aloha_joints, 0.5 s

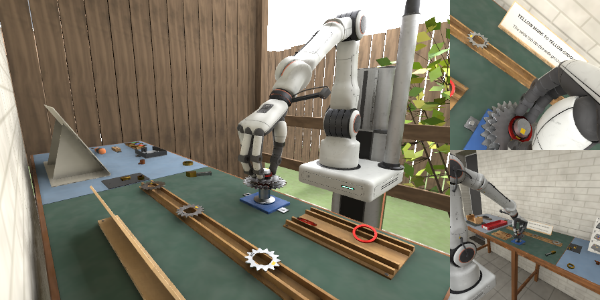R joints -5 -5 127 -14 24 6, 572 56 96, 1 0 -100, 100 0 1, 38, tips 21 36 177, 34 96 178, 9 96 178, -14 59 83, -31 58 75. Torso joints 459. Base. Camera 1059 499 302, -60 -77 -22, -78 62 -2
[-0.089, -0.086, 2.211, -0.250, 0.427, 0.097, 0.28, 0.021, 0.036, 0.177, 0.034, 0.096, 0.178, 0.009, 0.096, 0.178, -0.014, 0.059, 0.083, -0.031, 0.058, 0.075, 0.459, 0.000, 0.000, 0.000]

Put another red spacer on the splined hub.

[-0.089, -0.085, 2.212, -0.250, 0.424, 0.098, 0.33, 0.021, 0.032, 0.177, 0.034, 0.099, 0.178, 0.009, 0.099, 0.178, -0.015, 0.060, 0.083, -0.030, 0.058, 0.075, 0.459, 0.000, 0.000, 0.000]
